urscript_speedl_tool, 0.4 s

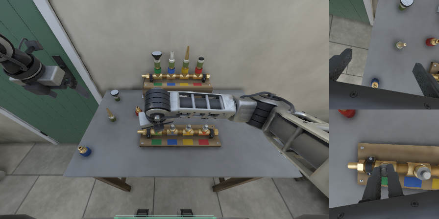R -36 401 261, -8 95 31, 96 0 26, 12. L -340 273 308, 0 94 34, 100 0 -1, 110. Base. Head 0 49. Camera 496, 0 75 66, 100 0 0

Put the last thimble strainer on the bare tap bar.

speedl(in_tool([0.000, 0.000, 0.000, 0.00, 0.00, 0.00]), a=5) # right
rq_move(129) # right
speedl(in_tool([0.000, 0.000, 0.000, 0.00, 0.00, 0.00]), a=5) # left
rq_move(0) # left
set_base([0.000, 0.000, 0.000])
set_head([0.00, 0.00])
